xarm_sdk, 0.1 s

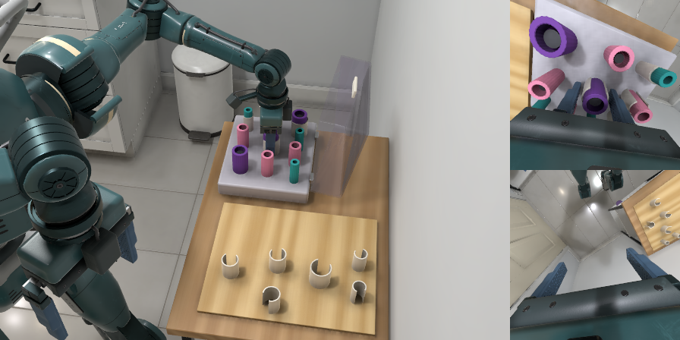R 404 -103 442, 0 0 -100, 0 100 0, 110. L 258 559 71, -1 0 -100, -49 87 0, 51. Base. Camera 765 -342 1040, -36 59 -72, 86 52 0
right.set_servo_cartesian([403.9, -103.4, 442.5, 180.0, 0.0, 179.9])
right.set_gripper_position(850)
left.set_servo_cartesian([258.4, 558.6, 70.5, 179.9, -0.5, -150.9])
left.set_gripper_position(392)
base.move(0.0, 0.0, 0.0)

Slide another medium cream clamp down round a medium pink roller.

right.set_servo_cartesian([404.0, -103.4, 442.5, 180.0, 0.0, 179.9])
left.set_servo_cartesian([258.4, 558.7, 75.5, 179.9, -0.5, -150.9])
base.move(-0.2, 0.1, 0.0)
